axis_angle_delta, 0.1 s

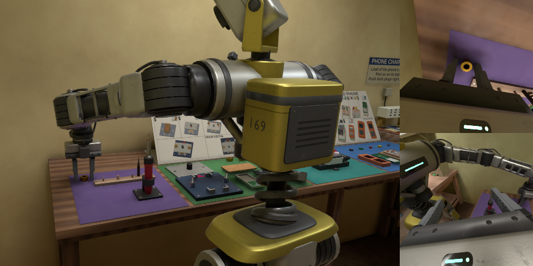R 320 -77 326, -35 91 -23, 92 38 8, 110. L 581 266 17, 0 0 -100, -10 -99 0, 40. Base. Camera -528 505 452, 82 -52 -24, -52 -85 5

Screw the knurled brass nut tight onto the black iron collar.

right position: 0.0 0.0 0.0
left position: 0.0 0.0 -0.2; rotation: 0.13 -0.99 0.00 0.1
base: 0.0 0.0 0.0
